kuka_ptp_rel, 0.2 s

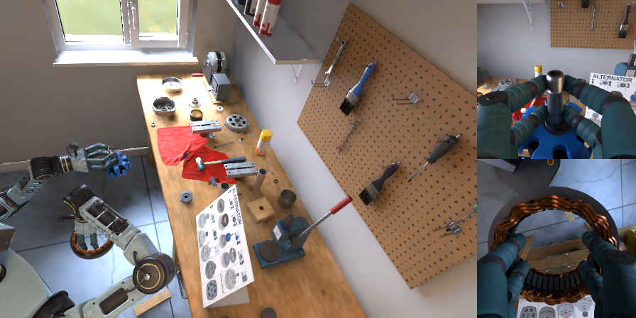R joints -54 146 92 119 126 -94 53, 312 -62 280, 0 0 -100, 82 57 0, 60, tips 17 -41 138, 19 35 138, -19 34 139, -19 -40 138. L joints 46 26 -22 128 -146 62 -68, 545 62 406, 82 -57 0, -57 -82 0, 8, tips 18 11 130, 19 -13 131, -19 -14 131, -19 12 130. Torso joints 729. Base. Camera 37 -577 1281, 66 21 -72, 48 -86 19

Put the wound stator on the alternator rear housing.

R: GRIP(111.7)
L: GRIP(0.0)
SET_base({forward 6.9, left 5.1, turn_left 0.20})
